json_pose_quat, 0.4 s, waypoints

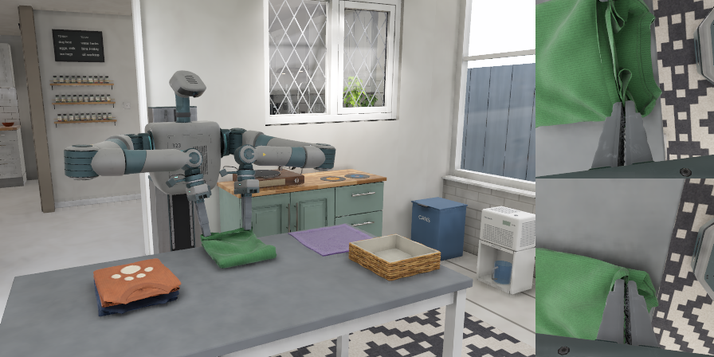R 506 -72 62, 24 11 -97, -97 6 -23, 3. L 511 79 62, 23 -11 -97, -97 1 -23, 3. Base. Camera 1855 -527 517, -87 45 -19, 46 89 -1
{"right": {"position": [0.506, -0.072, 0.062], "rotation": [0.124, -0.683, 0.719, -0.042], "gripper": 0.003}, "left": {"position": [0.511, 0.079, 0.062], "rotation": [0.043, -0.692, 0.710, -0.119], "gripper": 0.003}, "base": [0.000, 0.000, 0.000]}

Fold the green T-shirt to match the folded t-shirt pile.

{"right": {"position": [0.496, -0.072, 0.042], "rotation": [0.126, -0.683, 0.718, -0.045], "gripper": 0.000}, "left": {"position": [0.501, 0.078, 0.043], "rotation": [0.046, -0.692, 0.710, -0.122], "gripper": 0.000}}
